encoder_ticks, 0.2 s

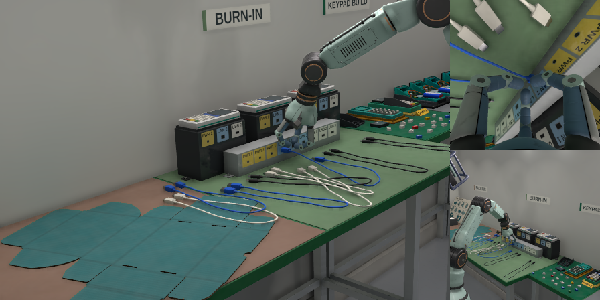R joints -25 24 87 -19 42 36, 567 218 850, 33 0 -94, 94 0 33, 15, tips 0 -11 131, 15 10 134, -15 10 134. Torso joints 110. Base. Camera -528 1545 1338, 69 -67 -27, -70 -71 -6
1768,2320,3033,1828,2524,2456,15,0,-11,131,15,10,134,-15,10,134,110,0,0,2048

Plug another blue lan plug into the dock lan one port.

1781,2253,3092,1850,2525,2406,17,0,-16,132,14,9,133,-14,8,133,110,0,0,2048
